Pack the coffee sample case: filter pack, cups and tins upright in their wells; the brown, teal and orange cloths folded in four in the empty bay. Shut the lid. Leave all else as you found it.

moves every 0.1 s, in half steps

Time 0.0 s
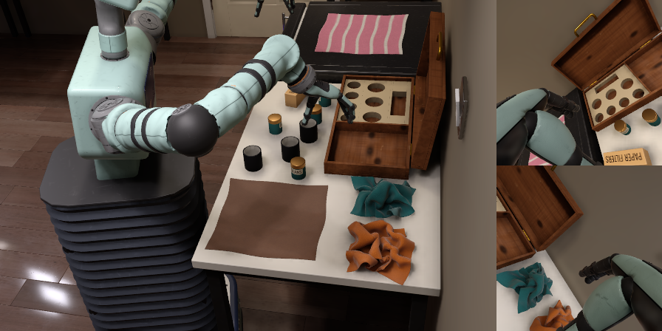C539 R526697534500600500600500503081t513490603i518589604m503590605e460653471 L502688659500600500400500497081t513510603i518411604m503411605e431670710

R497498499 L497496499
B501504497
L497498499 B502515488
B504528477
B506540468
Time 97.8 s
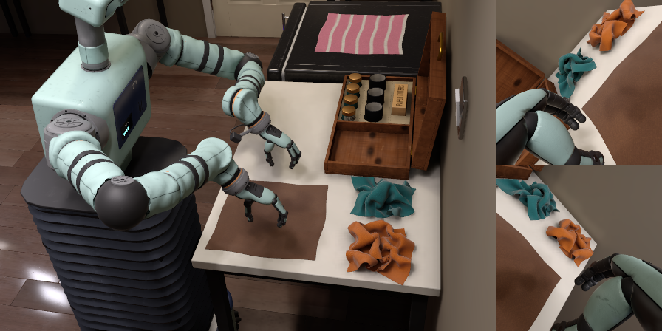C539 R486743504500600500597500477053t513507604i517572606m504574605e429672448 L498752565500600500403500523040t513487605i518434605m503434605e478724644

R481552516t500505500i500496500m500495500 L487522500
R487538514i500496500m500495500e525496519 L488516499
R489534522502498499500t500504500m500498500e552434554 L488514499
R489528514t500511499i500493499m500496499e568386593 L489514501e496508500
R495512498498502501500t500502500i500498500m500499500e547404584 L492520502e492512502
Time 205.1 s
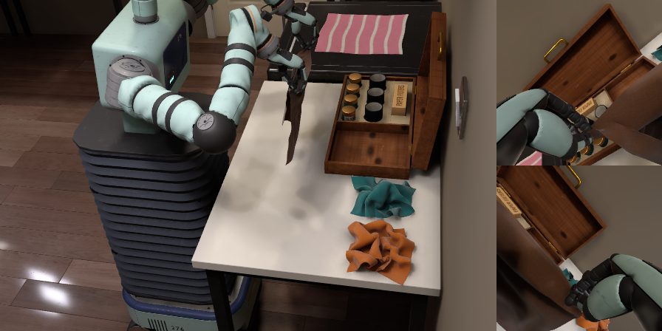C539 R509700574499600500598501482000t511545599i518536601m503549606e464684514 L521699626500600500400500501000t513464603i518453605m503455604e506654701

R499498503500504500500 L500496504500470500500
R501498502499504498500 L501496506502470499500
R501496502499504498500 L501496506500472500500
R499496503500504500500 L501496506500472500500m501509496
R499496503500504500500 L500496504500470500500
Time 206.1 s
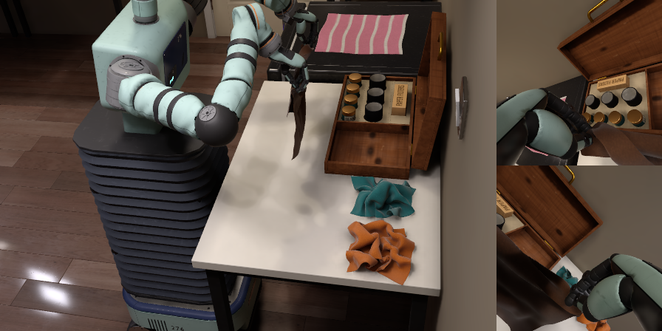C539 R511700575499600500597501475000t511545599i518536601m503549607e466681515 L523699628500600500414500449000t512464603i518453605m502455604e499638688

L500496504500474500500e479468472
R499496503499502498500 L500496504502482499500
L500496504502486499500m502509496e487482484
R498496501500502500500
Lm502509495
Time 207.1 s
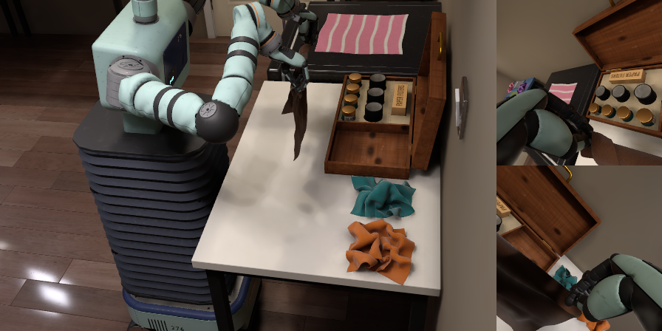C539 R511700576500600500596500472000t511545599i518536601m503549607e466680516 L523699629500600500426500433000t512464603i519455605m502456605e495631683

hold
hold
hold
hold
hold
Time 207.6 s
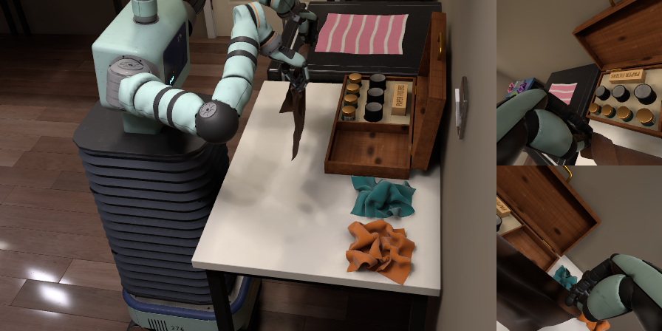C539 R511700576500600500596500472000t511545599i518536601m503549607e466680516 L523699629500600500426500433000t511465603i518455605m502456605e495631683

hold
hold
hold
hold
hold
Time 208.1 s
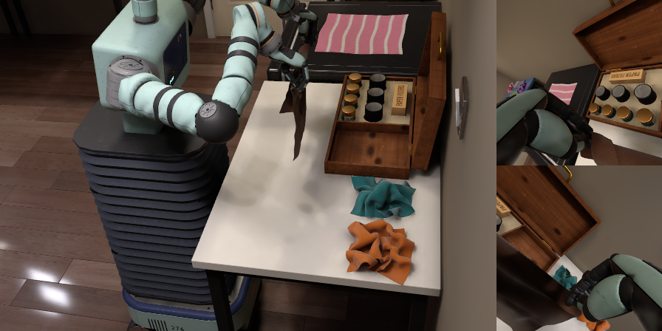C539 R511700576500600500596500472000t511545599i518536601m503549607e466680516 L523699629500600500426500433000t511465603i518455605m502456605e495631683

hold
hold
hold
hold
hold
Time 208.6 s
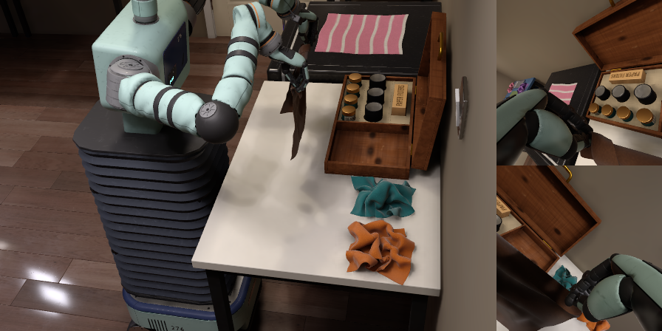C539 R511700576500600500596500472000t511545599i518536601m503549607e466680516 L523699629500600500426500433000t511465603i518455605m502456605e495631683

hold
hold
hold
L496498502500508500500e500500504
R498498501 L496498502500514500500e498498510
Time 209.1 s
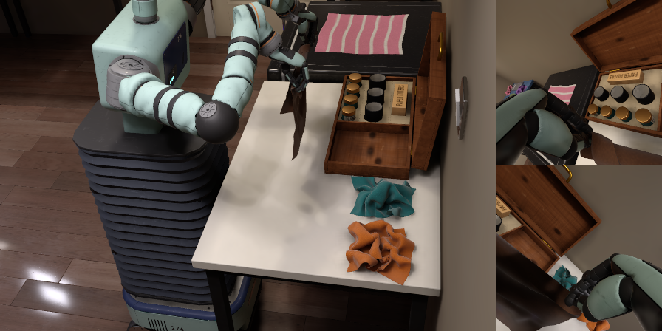C539 R511700576500600500596500472000t511545599i518536601m503549607e466680516 L523699629500600500423500436000t511465603i518455605m502456605e495631683

L496496502500522500500e500502518
L498496501500532500500
L498498501500536500500
R499496503 L498498501500536500500
L498498501500538500500
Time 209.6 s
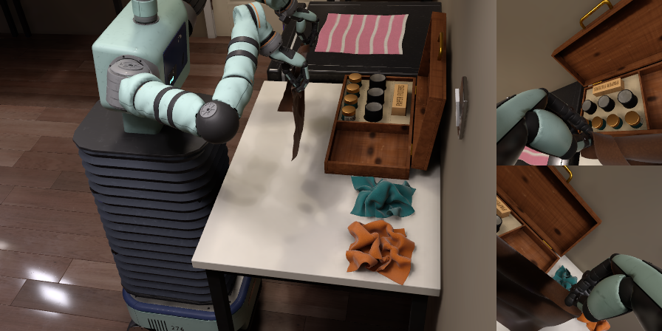C539 R511700576500600500596500472000t511545599i518536601m503549607e466680516 L523699628500600500408500461000t511464603i518455605m502457604e496633690

L498498501500538500500
R496498502 L496496502500538500500
L496496500500538500500
R497496504 L498498501500538500500
L498498501500538500500e514540540
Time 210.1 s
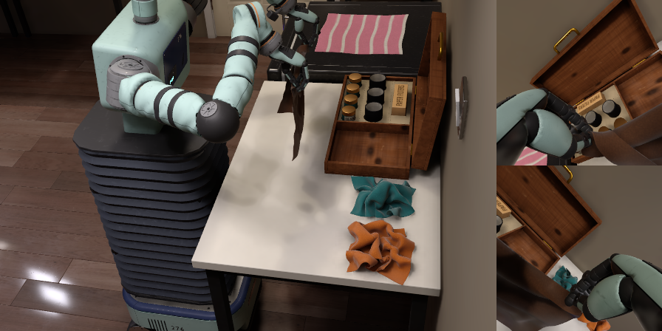C539 R511700577500600500596500472000t511545599i518536601m503549607e467680516 L523699628500600501400500492000t511464603i518455605m502457604e498640700

L497498499500538500500
L498498501499536498500
R498498501 L498498501499538498500
L497496499500538500500
L498496501500538500500
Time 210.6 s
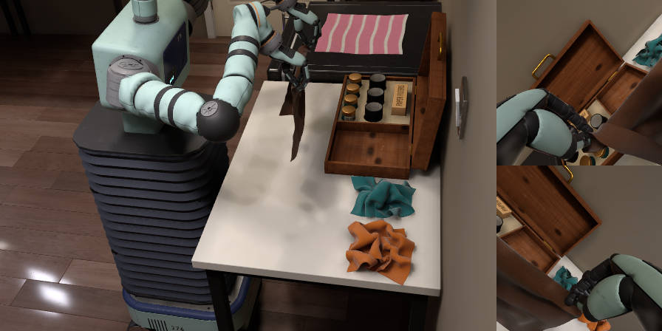C539 R511700577500600500596500472000t511545599i518536601m503549607e467680516 L523699628500600501405500530000t511463603i518455605m502457604e500649709

L496496502498538501500t506474486
L496496502498536501500
L498496501499536498500
L498496501499538498500
L498496501500538500500t506474486
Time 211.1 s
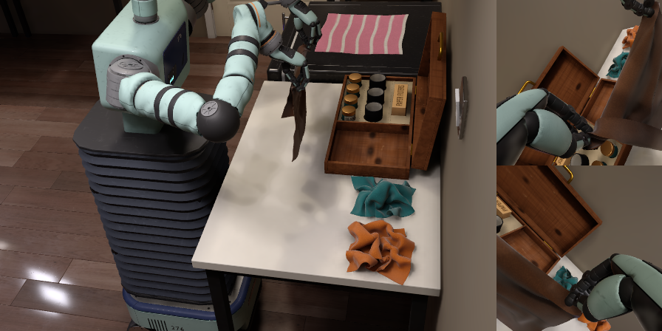C539 R511700577500600500596500472000t511545599i518536601m503549607e467680516 L523699628500600500421500561000t511463603i518455606m502457604e499655716

L499498503500538500500
L499498503500538500500
L498496501499538498500i498521489
L498496501499536498500m502509496
L499496503500536500500
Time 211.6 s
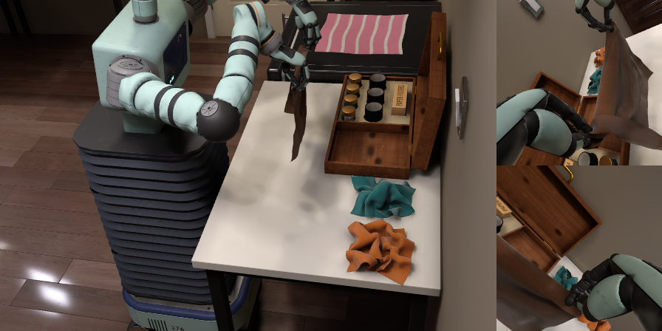C539 R511700577500600500596500472000t511545599i518536601m503549607e467680516 L523699628500600500446500584000t510463603i518455606m501457604e499661720

L499496503500538500500
L498498501499538498500
L498498501499536498500t506474485
L496496502500536500500i498522489
L497496504502538499500
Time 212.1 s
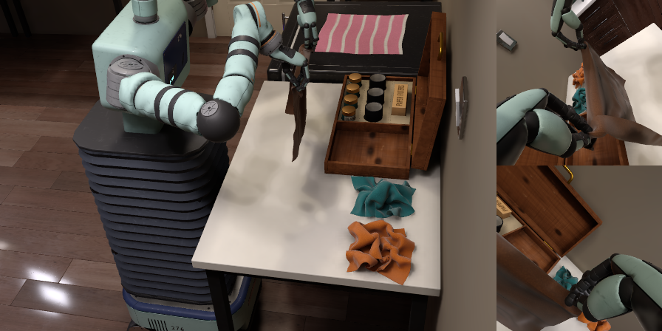C539 R511700577500600500596500472000t511545599i518536601m503549607e467680516 L523699628500600500474500597000t510463603i518455606m501457605e500666721

L499498503500538500500
L498498501500536500500m503509495
L498498501499536498500
L498496501499538498500
L498496501502538499500
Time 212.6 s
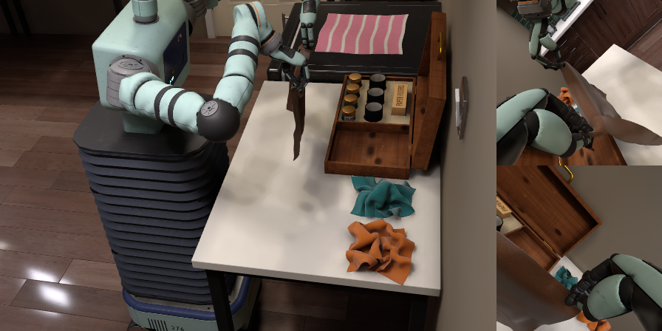C539 R511700577500600500596500472000t512545599i518536601m503548606e467680516 L523699628500600500513500599000t510463603i518455606m503457605e503670718

L498498501502536499500
L498498501500536500500
L498498501500536500500
L496496502502536499500
L497496504502534499500
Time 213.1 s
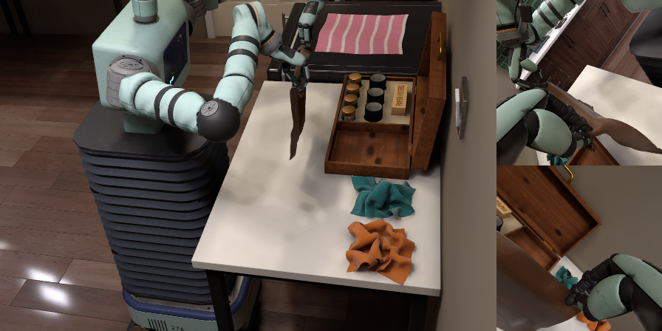C539 R511700577500600500596500472000t512546599i518536601m503548606e467679516 L523699628500600500546500589000t510462603i518455606m503456605e507673712

L498498501500526500500
L498498501500516500500t506474486
L499496503501508497500
hold
L497498504
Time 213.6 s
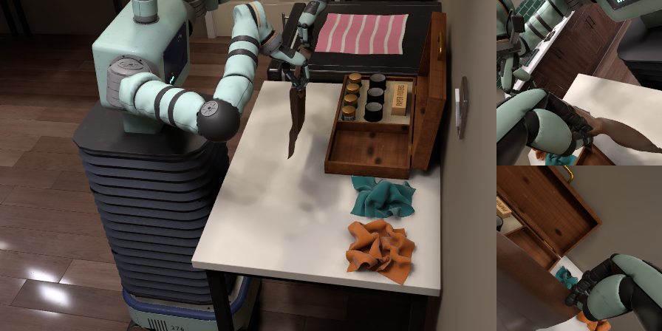C539 R511700577500600500596500472000t512546599i518536601m503548606e467679516 L523699628500600500555500584000t510462603i518455606m503456605e508674709

hold
hold
hold
hold
hold
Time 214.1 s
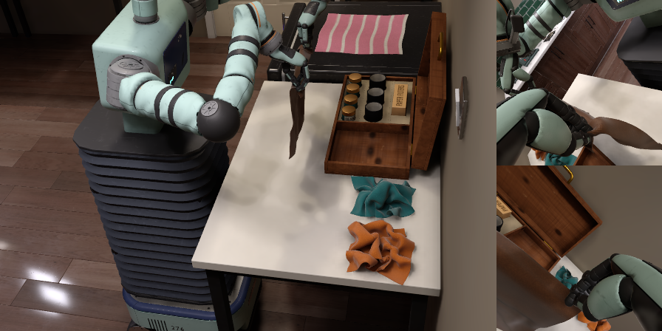C539 R511700577500600500596500472000t512546599i518536601m503548606e467679516 L523699628500600500555500584000t510462603i518455606m503456605e508674709

hold
hold
hold
hold
hold
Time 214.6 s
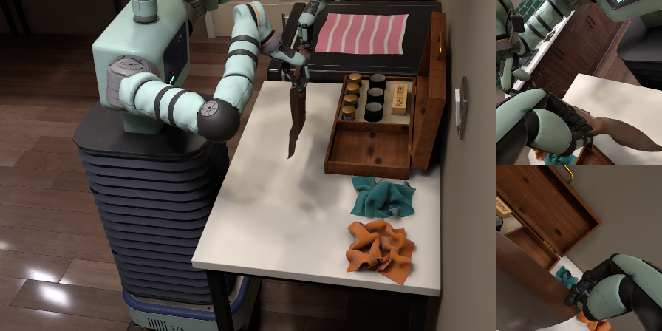C539 R511700577500600500596500472000t512546599i518536601m503548606e467679516 L523699628500600500555500584000t510462603i518455606m503456605e508674709

hold
hold
hold
hold
hold
B498498505
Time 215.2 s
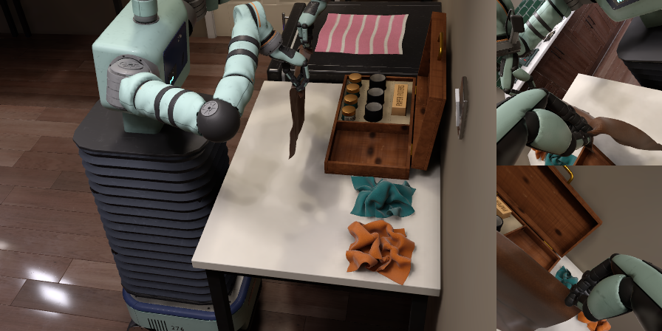C539 R511700577500600500596500472000t512546599i518536601m503548606e467679516 L523699628500600500555500584000t510462603i518455606m503456605e508674709

B495494514
B491489525
B488483536
B484479545
B481475554
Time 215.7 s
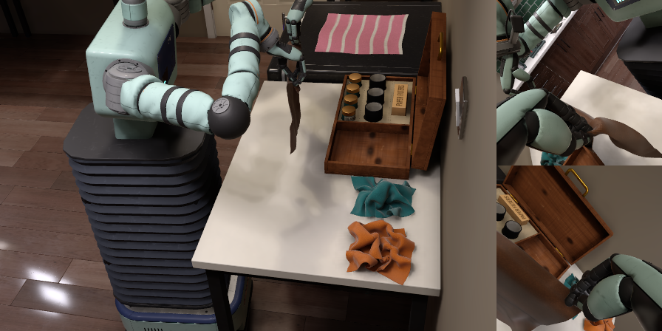C539 R509700584499600500599500485000t512546599i518536601m503548606e472679518 L514699636500600500543500590000t511462603i518455606m503456605e491674714

B479471562
B478469567
B476466572
B475464575
Lm501510494 B474464577
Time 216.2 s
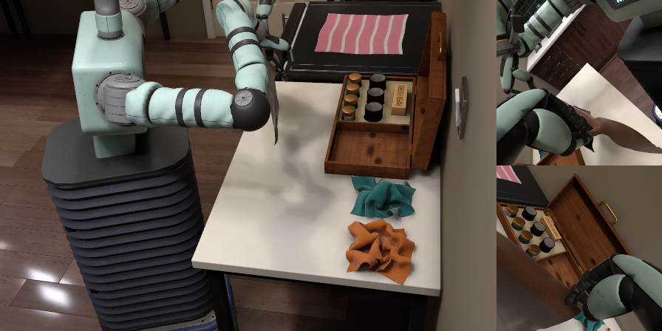C539 R501700597500600500599500512000t512546599i518536601m503548606e483679523 L492699649500600500517500599000t511461603i518454606m503456605e451674717

B474464577
Lt505474485 B475464575
B476466572
B477469568
B479471562
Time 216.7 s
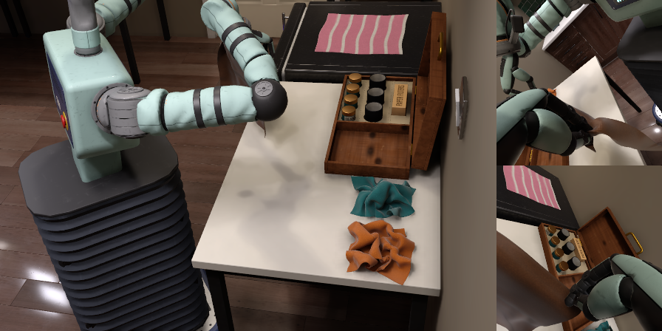C539 R489700608500600500592500539000t512546599i518536601m503548606e493680532 L466699654500600500489500599000t511462603i518454606m504457605e407674709

B482475554
Rt504514492 B485479545
B488484535
L499498503500500500500 B491489525
L497498504 B495493514
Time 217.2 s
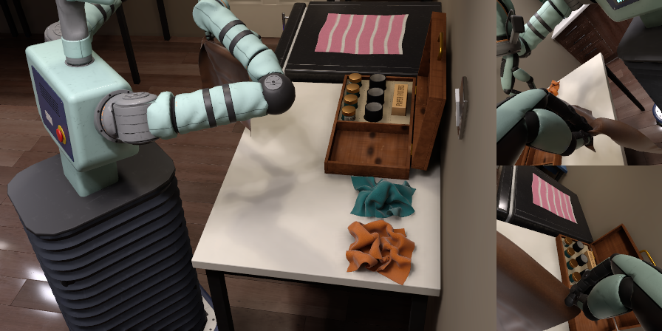C539 R483700611500600500586500551000t512546599i518536601m503548606e497680538 L454699654500600500476500597000t511462603i518454606m504457605e384674699

hold
hold
R498498501 L498498501 B500500500
hold
hold
